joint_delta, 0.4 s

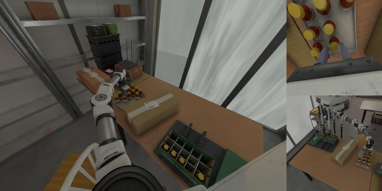R joints -12 90 98 41 84 84 35, 932 -99 90, 0 0 -100, -90 -44 0, 37. Torso joints 619. Base. Head -21 41. Camera 249 -30 669, 70 -26 -66, -35 -94 0

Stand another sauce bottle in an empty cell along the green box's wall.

R501495502499502494501483 B500500500 E501500
